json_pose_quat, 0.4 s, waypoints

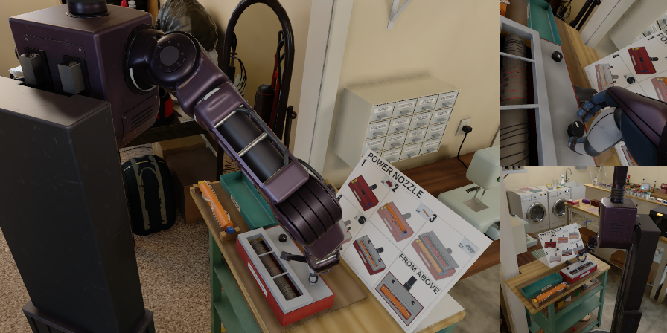R 217 -431 74, 0 1 -100, 100 2 0, 32, tips 13 17 104, 20 61 106, 5 61 105, -8 34 56, -18 33 50. Base. Camera -481 -496 854, 78 29 -56, 37 -93 4
{"arm": {"position": [0.217, -0.431, 0.074], "rotation": [0.002, -0.701, -0.713, -0.002], "gripper": 0.032, "thumb": [0.013, 0.017, 0.104], "index": [0.020, 0.061, 0.106], "middle": [0.005, 0.061, 0.105], "ring": [-0.008, 0.034, 0.056], "little": [-0.018, 0.033, 0.050]}, "base": [0.000, 0.000, 0.000]}

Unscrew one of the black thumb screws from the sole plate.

{"arm": {"position": [0.214, -0.431, 0.076], "rotation": [0.001, -0.944, -0.329, -0.002], "thumb": [0.013, 0.017, 0.105], "middle": [0.005, 0.061, 0.106]}}
